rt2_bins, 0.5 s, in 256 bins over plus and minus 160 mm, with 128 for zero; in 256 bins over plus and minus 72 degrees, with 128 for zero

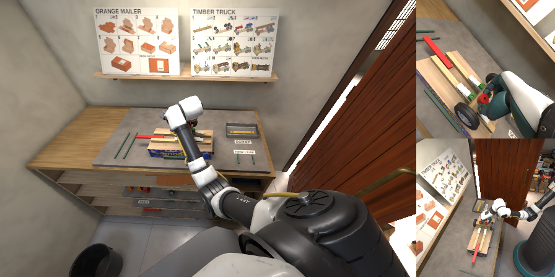R 573 -254 185, 0 0 -100, 96 -29 0, 15, tips 15 26 124, 16 66 124, 6 45 63, -10 42 56, -22 42 51. Base. Head -33 46. Camera 60 -46 689, 59 -37 -72, -54 -84 0

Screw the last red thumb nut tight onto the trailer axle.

0 127 129 128 128 128 232 224 128 131 128 127 128 128 128 127 137 128 126 136 128 126 135 128 128 128 128 128
